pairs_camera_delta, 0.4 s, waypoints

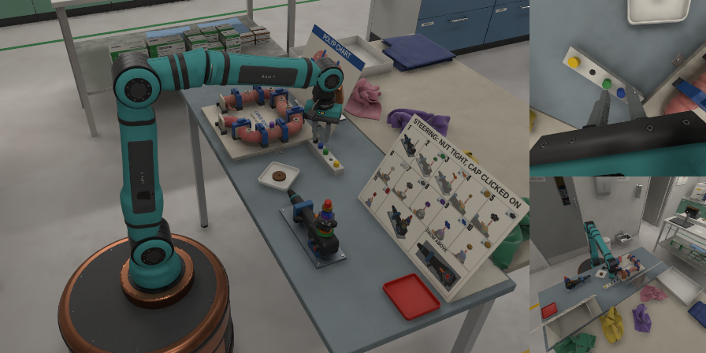R 182 -128 1602, 0 78 63, -96 -18 23, 28. Base. Camera 1848, 0 -78 -63

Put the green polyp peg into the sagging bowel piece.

position x=+19 y=+21 z=+4 rotation rx=-0.3 ry=-1.7 rz=-1.2 | base forward=+0 left=+0 turn_left=+0.0
